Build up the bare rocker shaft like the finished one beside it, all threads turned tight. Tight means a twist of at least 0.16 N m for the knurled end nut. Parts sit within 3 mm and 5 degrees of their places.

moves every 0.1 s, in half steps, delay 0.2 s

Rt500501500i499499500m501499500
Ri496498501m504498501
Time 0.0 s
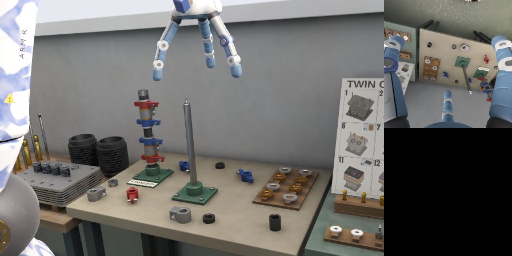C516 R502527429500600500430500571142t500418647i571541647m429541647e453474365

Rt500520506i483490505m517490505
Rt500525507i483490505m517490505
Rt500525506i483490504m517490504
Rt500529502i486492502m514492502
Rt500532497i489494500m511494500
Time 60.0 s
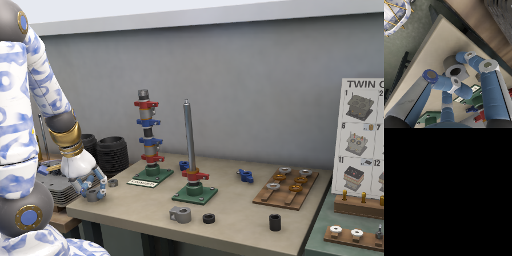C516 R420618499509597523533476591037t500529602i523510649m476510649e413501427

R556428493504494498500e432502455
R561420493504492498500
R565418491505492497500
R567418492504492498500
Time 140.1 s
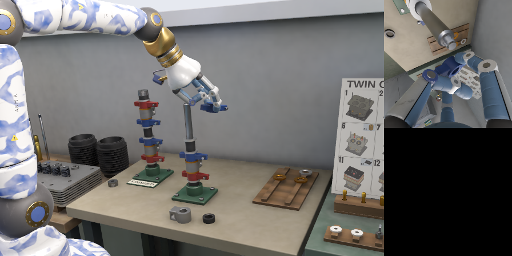C516 R505558488551585516581447525035t500529602i521509648m478510648e416501420

R479474512500538496500
R479478512499538494500
R480482514499538494500
R482486513499538494500
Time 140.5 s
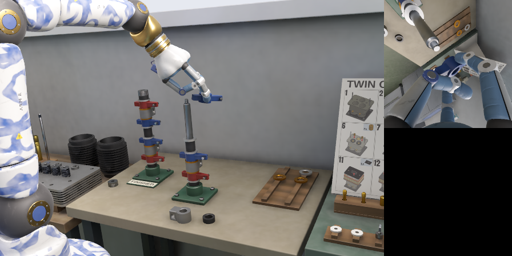C516 R500552490557582501582443502035t500529602i521509648m478510648e418501424

R483488515498536492500
R483490515498536492500
R482494518498536492500
R484498517497536493500
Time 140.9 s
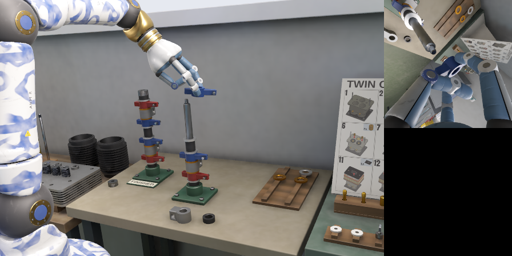C516 R496549492559579485577439481035t500529602i521509648m478510648e421502432

R484500517497536493500
R484504517497536493500
R485506516495534494500
R488508517495532494500
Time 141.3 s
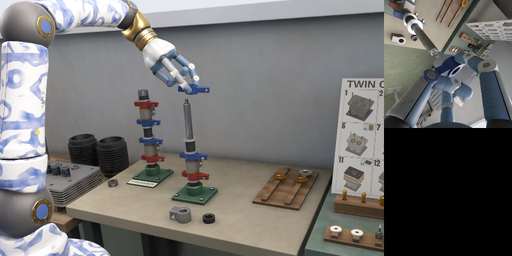C516 R493549495557576468566435462035t500529602i521509648m478510648e425505443

R491508513496524495500
R493506508496516495500
hold
hold
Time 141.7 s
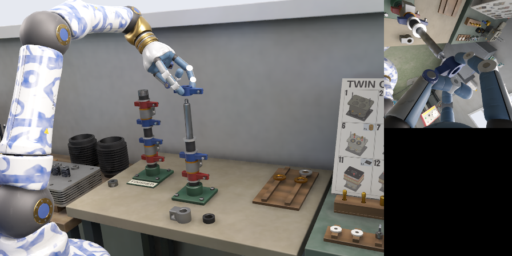C516 R490550498552573454554431452035t500529603i521509648m478510648e427509452

hold
R503510496501500497500
R504520494503500496500
R502522495
